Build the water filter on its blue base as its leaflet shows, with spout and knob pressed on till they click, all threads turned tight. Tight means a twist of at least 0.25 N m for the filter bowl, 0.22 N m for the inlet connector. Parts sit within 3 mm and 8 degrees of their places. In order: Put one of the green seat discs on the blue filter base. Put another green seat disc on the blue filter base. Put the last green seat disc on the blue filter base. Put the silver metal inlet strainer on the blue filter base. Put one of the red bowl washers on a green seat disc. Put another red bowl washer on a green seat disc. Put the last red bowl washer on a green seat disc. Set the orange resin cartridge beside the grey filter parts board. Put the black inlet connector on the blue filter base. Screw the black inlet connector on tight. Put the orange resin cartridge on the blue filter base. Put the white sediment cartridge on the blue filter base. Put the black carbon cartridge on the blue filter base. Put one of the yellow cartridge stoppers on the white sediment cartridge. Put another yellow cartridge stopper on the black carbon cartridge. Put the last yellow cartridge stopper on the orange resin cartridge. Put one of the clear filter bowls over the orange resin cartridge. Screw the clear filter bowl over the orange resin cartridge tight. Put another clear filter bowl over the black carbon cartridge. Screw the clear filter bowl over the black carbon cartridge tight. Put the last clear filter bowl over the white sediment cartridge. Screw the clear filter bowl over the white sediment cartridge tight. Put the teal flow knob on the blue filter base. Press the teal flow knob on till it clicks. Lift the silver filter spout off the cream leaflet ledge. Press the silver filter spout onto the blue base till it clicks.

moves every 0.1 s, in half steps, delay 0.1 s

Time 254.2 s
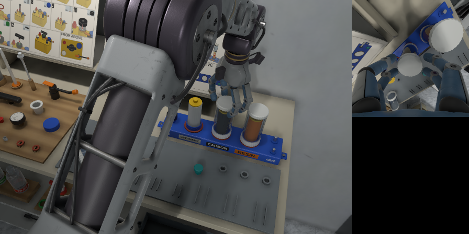C546 R541645406500600500560500420056t518463646i518536646m482537646r482463647e499544331

R500500500500384500500
R500500500500384500500
R500500500500386500500
R500500500502386501500
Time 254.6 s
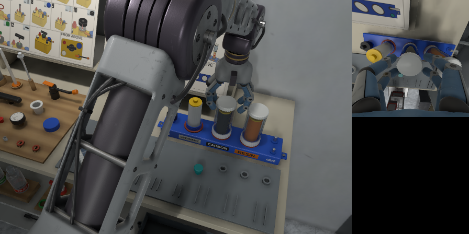C546 R541645406500600500600500494056t518464646i518536646m482536647r482464647e499544331

R500500500502386501500
R500500500501386498500
R500500500501384498500
R500500500500384500500
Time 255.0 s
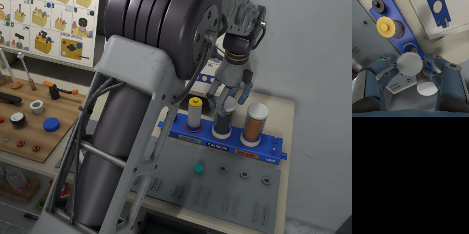C546 R541645406500600501561499579056t518464646i518536646m482536647r482464647e499544331

R501500498500386500500
R500500500501386498500
R500500500501386498500
R500500500498384499500
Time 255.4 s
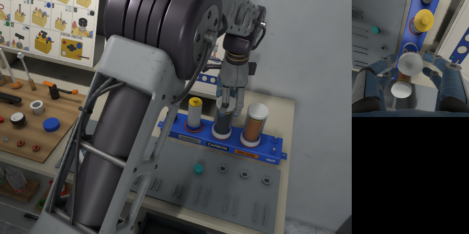C546 R541645406500600501489499599056t518464646i518536646m482536647r482464647e499544330

R500500500498384499500
R500500500500386500500
R500500500501386498500
R500500500501386498500
